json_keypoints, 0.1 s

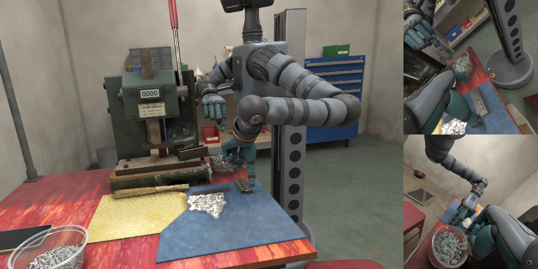R 225 189 138, 0 42 -91, 0 91 42, 0, tips 21 44 80, 18 45 124, 6 43 74, -10 40 66, -22 38 60. L 204 352 48, 0 0 -100, -4 100 0, 96, tips 15 12 123, 24 -106 124, 6 -106 125, -10 -40 66, -21 -39 59. Camera 392 971 344, -12 -96 -27, -99 15 -7
{"right": {"points": [225.2, 138.7, 246.8, 225.2, 179.8, 133.6, 225.2, 197.9, 142.0], "thumb": [20.5, 43.7, 80.3], "index": [17.7, 45.3, 123.6], "middle": [6.0, 43.5, 74.2], "ring": [-9.9, 40.2, 66.2], "little": [-22.4, 38.5, 60.2]}, "left": {"points": [203.6, 351.3, 167.6, 201.5, 409.5, 47.7, 206.0, 293.6, 47.5], "thumb": [14.9, 12.1, 123.0], "index": [23.7, -105.9, 124.3], "middle": [6.3, -106.3, 125.0], "ring": [-9.8, -40.2, 66.2], "little": [-21.2, -39.1, 59.2]}}

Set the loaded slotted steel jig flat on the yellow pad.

{"right": {"points": [225.3, 138.6, 246.8, 225.3, 179.8, 133.6, 225.3, 197.9, 141.9], "thumb": [20.5, 44.2, 80.2], "index": [17.4, 47.4, 124.1], "middle": [6.0, 43.5, 74.1], "ring": [-9.9, 40.2, 66.1], "little": [-22.9, 38.6, 61.0]}, "left": {"points": [203.8, 351.2, 160.8, 201.7, 409.4, 40.9, 206.3, 293.5, 40.6], "thumb": [14.8, 8.7, 124.5], "index": [23.6, -103.2, 125.1], "middle": [6.3, -104.0, 125.5], "ring": [-9.8, -41.0, 66.1], "little": [-21.0, -39.1, 59.2]}}
